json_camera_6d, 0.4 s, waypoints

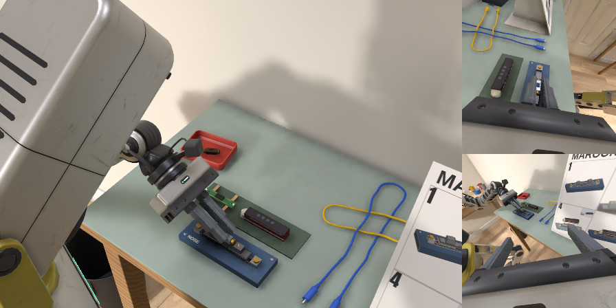R 165 263 530, -13 -32 94, 99 -12 9, 110. L -11 129 888, 69 72 -1, -60 57 -56, 11. Base. Camera 759, -3 -73 -69
{"right": {"position": [0.165, 0.263, 0.530], "rotation": [-0.088, -0.940, -0.331, 0.988, -0.124, 0.091], "gripper": 0.110}, "left": {"position": [-0.011, 0.129, 0.888], "rotation": [0.400, -0.397, -0.826, -0.602, 0.566, -0.563], "gripper": 0.011}, "base": [0.000, 0.000, 0.000]}

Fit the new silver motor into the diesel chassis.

{"right": {"position": [0.165, 0.262, 0.530], "rotation": [-0.088, -0.940, -0.331, 0.988, -0.124, 0.091], "gripper": 0.110}, "left": {"position": [-0.011, 0.137, 0.896], "rotation": [0.403, -0.398, -0.824, -0.602, 0.563, -0.566], "gripper": 0.007}, "base": [0.000, 0.000, 0.000]}
